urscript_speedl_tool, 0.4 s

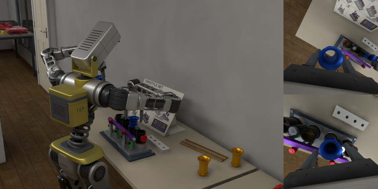R -32 753 1746, 0 100 0, 92 0 -40, 86. L -254 580 1967, 12 98 13, 76 0 -65, 65. Base. Camera 931, 1 33 95, 100 -2 0

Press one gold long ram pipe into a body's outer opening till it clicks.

speedl(in_tool([-0.039, 0.142, -0.100, 0.00, 0.00, 0.58]), a=5) # right
rq_move(56) # right
speedl(in_tool([0.000, 0.000, 0.000, 0.00, 0.00, 0.00]), a=5) # left
rq_move(126) # left
set_base([0.000, 0.000, 0.000])
